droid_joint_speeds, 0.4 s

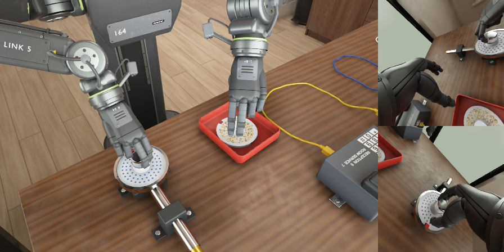R joints 117 51 -122 124 60 -56 75, 499 -159 84, 1 0 -100, 99 17 1, 46, tips 13 13 105, 21 68 106, 7 74 106, -8 34 55, -18 33 50. L joints 111 31 -106 97 86 -52 36, 567 32 153, 0 0 -100, -82 57 0, 70, tips 12 3 105, 20 -80 106, 5 -80 106, -8 -34 56, -18 -33 50. Torso joints 564. Camera 883 -217 538, -63 29 -72, 46 89 -4

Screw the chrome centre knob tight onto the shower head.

[-0.08, -0.18, 0.03, -0.33, 0.13, 0.11, -0.14, 0.50, 0.000, 0.000, 0.000, -0.001, -0.003, 0.000, 0.000, 0.001, 0.001, 0.000, 0.000, 0.000, 0.000, 0.000, 0.000, 0.00, 0.00, 0.00, 0.00, 0.01, 0.00, -0.01, 0.13, 0.000, 0.000, 0.000, 0.000, 0.000, 0.000, 0.000, 0.000, 0.000, 0.000, 0.000, 0.000, 0.000, 0.000, 0.000, -0.001]
